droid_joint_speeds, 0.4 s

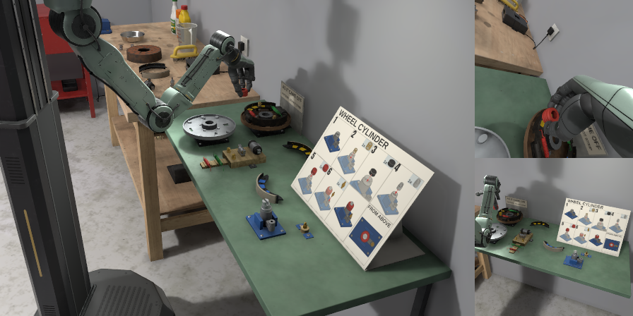R joints -41 28 104 11 -91 -27, 531 453 1035, 19 1 -98, 36 93 8, 28, tips 19 32 148, 31 78 150, 8 79 150, -13 51 67. Torso joints 679. Base. Camera 601 -1313 1728, -4 87 -49, 100 6 2

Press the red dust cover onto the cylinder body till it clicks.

[0.40, -0.18, 0.36, 0.15, -0.21, -0.11, 0.89, 0.000, 0.000, 0.000, 0.000, 0.000, 0.000, 0.000, 0.000, 0.000, 0.000, 0.000, 0.000, 0.000, 0.000, 0.000, 0.000]
